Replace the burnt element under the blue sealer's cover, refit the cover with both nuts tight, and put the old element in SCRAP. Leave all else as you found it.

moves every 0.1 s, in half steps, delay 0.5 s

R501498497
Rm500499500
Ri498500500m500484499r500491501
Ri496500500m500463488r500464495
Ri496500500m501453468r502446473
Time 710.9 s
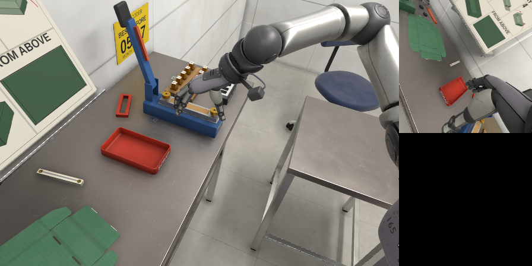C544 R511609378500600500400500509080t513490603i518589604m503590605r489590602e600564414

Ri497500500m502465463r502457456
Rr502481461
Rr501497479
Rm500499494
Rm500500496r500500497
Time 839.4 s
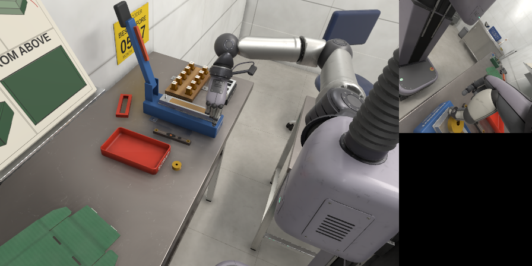C544 R525642414500600500477500403021t519515604i513561605m506537556r491535549e601596434

R543500510t501490501
R538498482t504493501r500500501
R525498461t505497501
R503498452t505500501
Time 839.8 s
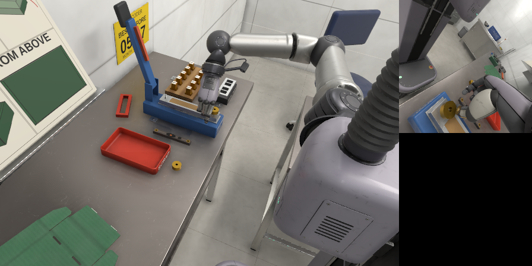C544 R520642418500600500477500403013t509523603i513563605m506537562r491534554e596594436

R485498452t504504500
R465498466t502508500
R453500485t499511499
R457500512t494512499
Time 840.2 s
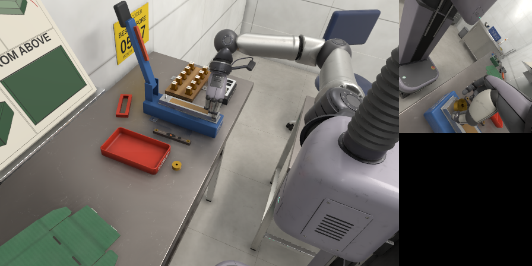C544 R526642420500600500477500403027t508510604i513563605m506537562r491534555e601596434

R467500534t491508499
R489502550t489501500
R509504551t490495501
R531504536t493490501
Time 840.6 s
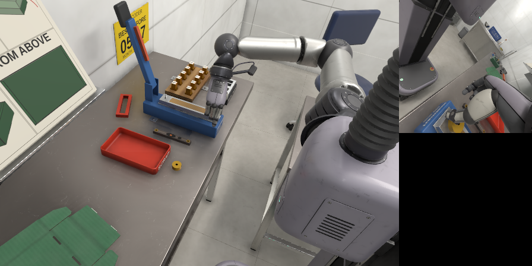C544 R524642414500600500477500403026t522511605i513563605m506537562r491534556e599595435

R545502514t498487502
R539500485t502489501
R528500462t506493501
R507500450t509498501
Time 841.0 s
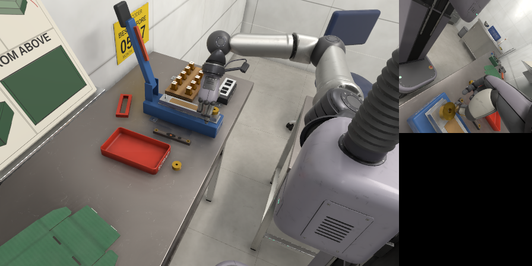C544 R520642418500600500477500403010t512527602i513563605m506537562r491534556e596594436

R486500449t509504501
R466500463t507510501
R455498484t502514500
R457498512t496516500
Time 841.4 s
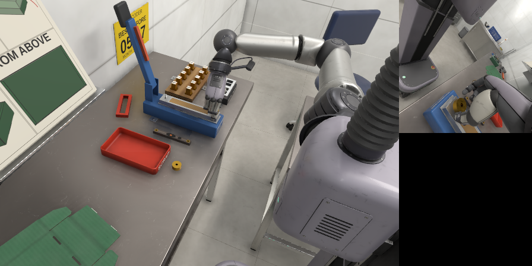C544 R526642420499600500478500403028t505509604i513563605m506537562r491534556e601596434

R467500534t493512499
R488502548t491505500
R509504551t489497500
R529504537t490490502
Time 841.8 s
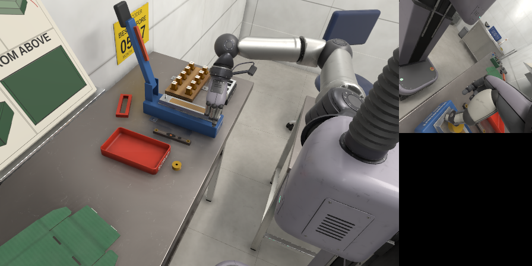C544 R525642414500600500477500403031t521506605i513563605m506537562r491534556e601596434

R544504517t493483503
R542504491t499480504
R533504468t506480503
R512500452t513489502
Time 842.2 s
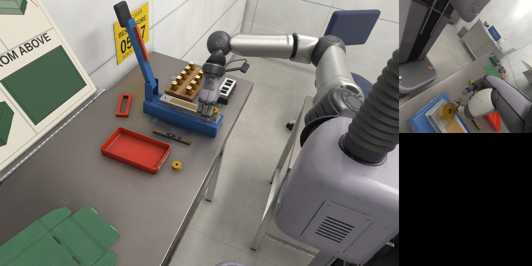C544 R521642418500600500477500403005t514532601i513563605m506537562r491534556e596594435

R490498447t514498501
R468498462t512506501
R455500484t506513500
R457500512t499516500
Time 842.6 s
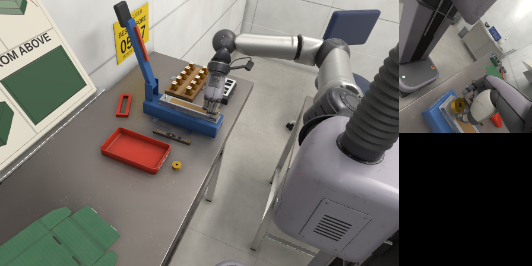C544 R525642420499600500478500403023t500514603i513563605m506537562r491534556e600595435

R467500532t495516500
R484502545t489512500
R501502553t487503501
R516502550t484494502
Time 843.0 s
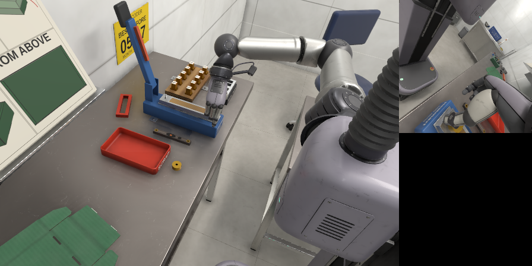C544 R525642414500600500477500403036t521501604i513563605m506537562r491534556e601596434

R524502544t483485504
R520502532t482476506
Rt481468506
Rt482460507
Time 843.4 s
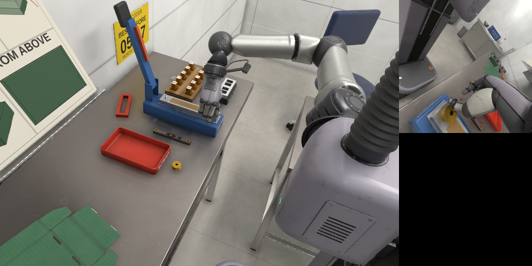C544 R521642417500600500477500403008t529529601i513563605m506537562r491534556e596594435

R500502522t483453505
Rt484448504
Rt486444502
Rt485445501
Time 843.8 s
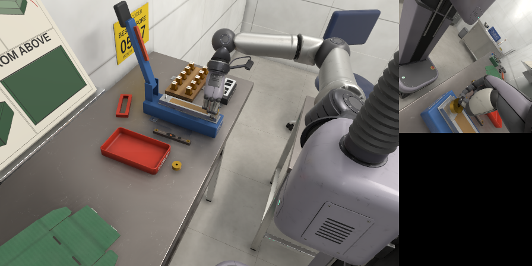C544 R525642420500600499478499403000t516543596i513563605m506537562r491534556e599595435

R494502525
R498494514t486445499
R498486510
R497484521
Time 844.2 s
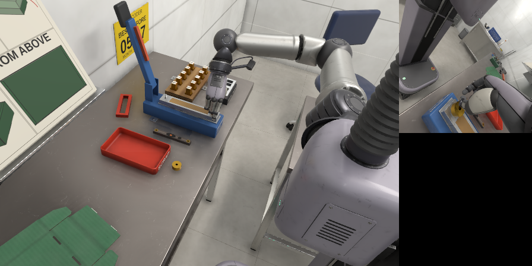C544 R526641419500600499479499402000t513541599i513563605m506537562r491534556e600595435

R494488538
R495502540t488453496
R494516521t502497499
R496516502t510521503
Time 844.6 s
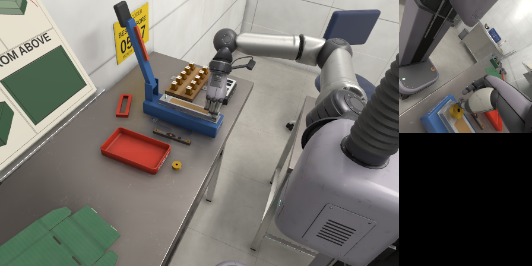C544 R526641418501600499478499402001t511537602i513563605m506537562r491534556e600595435

R498512496t510524504
R499510498t508516501
hold
hold
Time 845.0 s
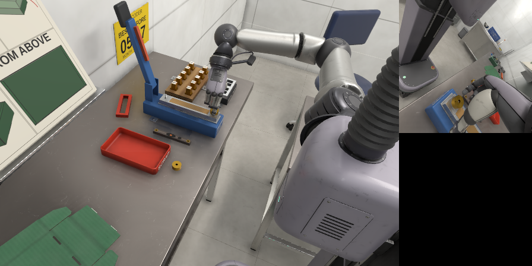C544 R525640424500600499477499403046t500491601i513563605m506537562r491534556e600595435

hold
hold
hold
R494498487
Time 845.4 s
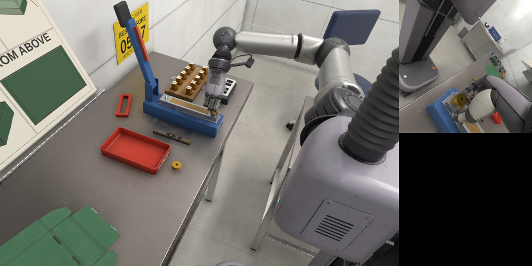C544 R525642424500600500478500403023t511514605i513563605m506537562r491534556e599595435

R493498477
R507498472
R525500479
R534498506
R529498532t503505500
R491498545
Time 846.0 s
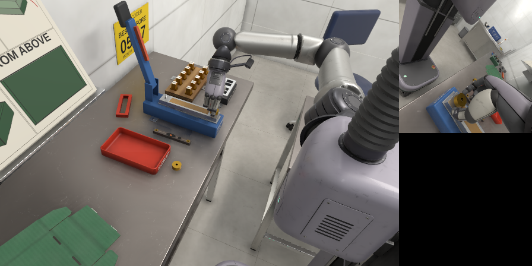C544 R525642423500600500477500403021t512516604i513563605m506537562r491534556e599595435

R453500536t500501500
R444500499
R461500466
R506500453i500497500
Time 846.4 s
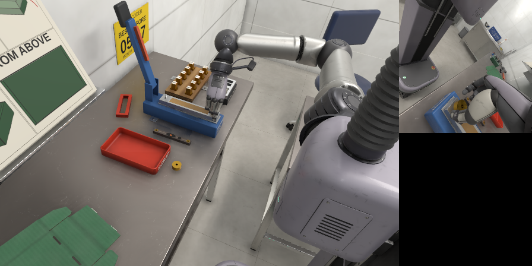C544 R527642421500600500477500403024t512513605i513563605m506537562r491534556e602596434

R543498461i500499500
R555498498
R541498529t502503500
R496498542t503504500
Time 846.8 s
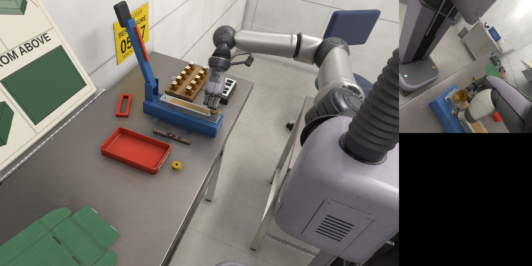C544 R522642425500600500478500403021t513516605i513564606m506537562r491534556e596594436

R453500536t501501500
R444500499
R461500466
R506500453
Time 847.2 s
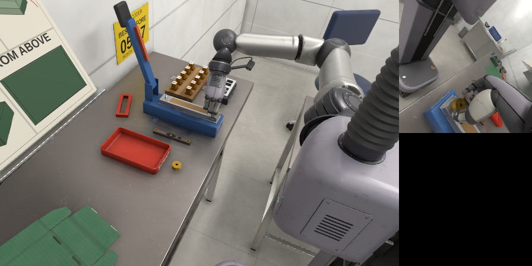C544 R527642421500600500478500403023t511514605i513562606m506537562r491534556e603596434

R542498462
R555498498
R541498529
R496498542t502504500
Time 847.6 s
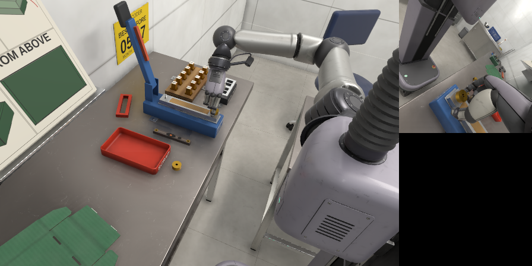C544 R524642426500600500478500403022t513516605i513565606m506537562r491534556e598595435

R453500536t501501500
R444500499
R461500466
R506500453
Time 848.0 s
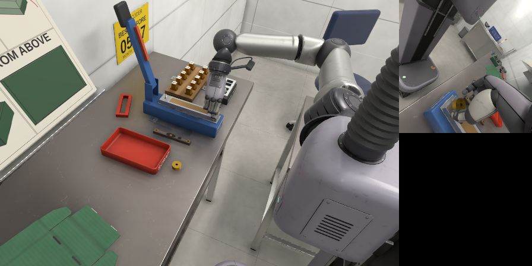C544 R526642421500600500477500403024t511513605i513563606m506537562r491534556e601596434

R542498462
R553498499
R541498529
R496498542t501504500
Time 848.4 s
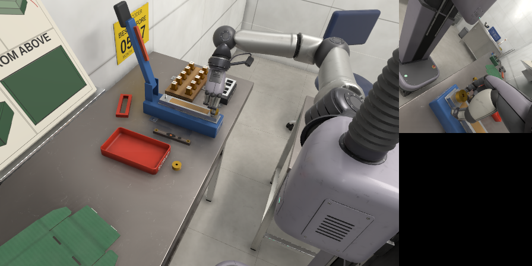C544 R524642426500600500478500403022t513516605i513565606m506537562r491534556e598595435

R454500534t500501500
R444500499
R461500466
R504500454
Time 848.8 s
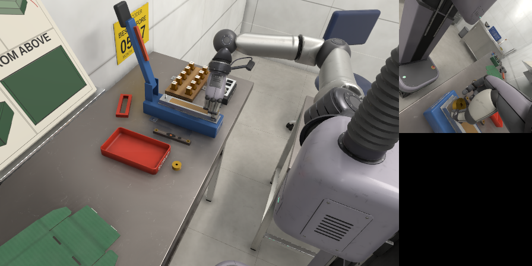C544 R526642421500600500477500403024t512513605i513563606m506537562r491534556e601596434

R542498462
R553498499
R541498529
R496498542t502504500
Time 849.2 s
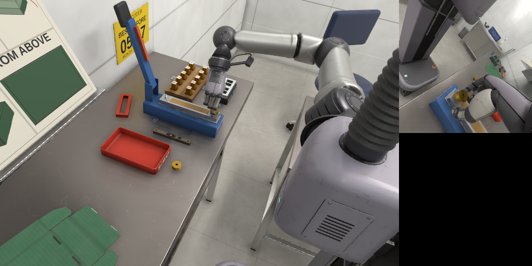C544 R524642426500600500478500403022t513516605i513565606m506537562r491534556e598594435

R455500535t501501500
R444500499
R461500466
R506500453
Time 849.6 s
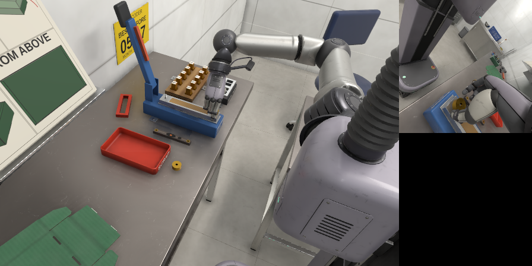C544 R526642421500600500477500403024t511513605i513563606m506537562r491534556e601596434

R543498461
R555498498
R541498529
R494498543t501504499
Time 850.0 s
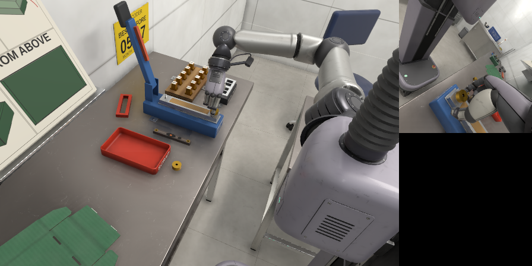C544 R522642425500600500478500403022t513516605i513564606m506537562r491534556e596594436

R453498536t500501500
R444500499
R461500466
R506500453
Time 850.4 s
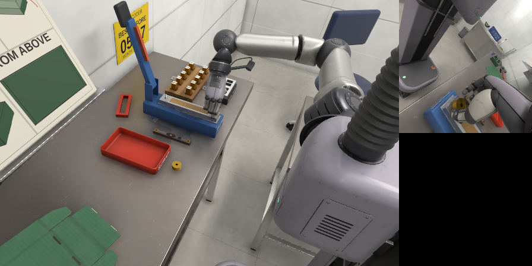C544 R526643421500600500477500403024t512513605i513563606m506537562r491534556e601596434

R543498461
R553498499
R541498529
R494498543t502504499
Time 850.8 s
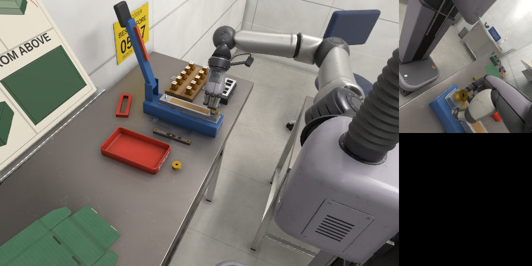C544 R524642426500600500478500403022t513516605i513565606m506537562r491534556e598594435

R453498536t501502500
R444500499
R461500466
R506500453
